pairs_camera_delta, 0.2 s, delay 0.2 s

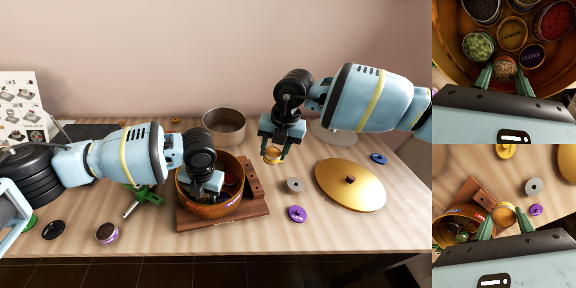R 170 28 551, -1 72 69, 95 22 -23, 48. L -38 159 543, 0 72 69, 95 22 -23, 48. Base. Head 0 44. Camera 554, 0 -72 -69

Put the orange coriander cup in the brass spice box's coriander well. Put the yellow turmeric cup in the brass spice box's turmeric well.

R: position x=+0 y=+0 z=+0 grip=-9 | L: position x=+0 y=+6 z=+6 rotation rx=+0.1 ry=+0.4 rz=+0.2 grip=+15 | base forward=+0 left=+0 turn_left=+0.0 | head pan=+0.1 tilt=+0.0
